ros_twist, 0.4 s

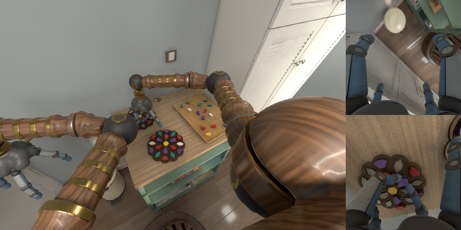R 734 -211 32, -1 0 -100, -40 92 0, 22, tips 0 -20 179, 140 0 163, 0 21 179, -139 0 164. L 604 328 119, 0 0 -100, 0 -100 0, 195, tips 0 110 179, 110 0 179, 0 -110 179, -110 0 179. Base. Head -32 46. Camera 107 -45 709, 59 -37 -72, -53 -85 0

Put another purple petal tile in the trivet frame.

right_twist: {linear: {x: 0.000, y: -0.002, z: -0.009}, angular: {x: 0.00, y: 0.00, z: 0.00}}
right_gripper: {position: 0.007}
right_thumb: {thumb_x: 0.000, thumb_y: 0.000, thumb_z: 0.000}
right_index: {index_x: 0.000, index_y: 0.000, index_z: 0.000}
right_middle: {middle_x: 0.000, middle_y: 0.000, middle_z: 0.000}
right_ring: {ring_x: 0.000, ring_y: 0.000, ring_z: 0.000}
left_twist: {linear: {x: 0.000, y: 0.000, z: 0.000}, angular: {x: 0.00, y: 0.00, z: 0.00}}
left_gripper: {position: 0.195}
left_thumb: {thumb_x: 0.000, thumb_y: 0.000, thumb_z: 0.000}
left_index: {index_x: 0.000, index_y: 0.000, index_z: 0.000}
left_middle: {middle_x: 0.000, middle_y: 0.000, middle_z: 0.000}
left_ring: {ring_x: 0.000, ring_y: 0.000, ring_z: 0.000}
cmd_vel: {linear: {x: 0.000, y: 0.000}, angular: {z: 0.000}}
head: {pan: 0.00, tilt: 0.00}
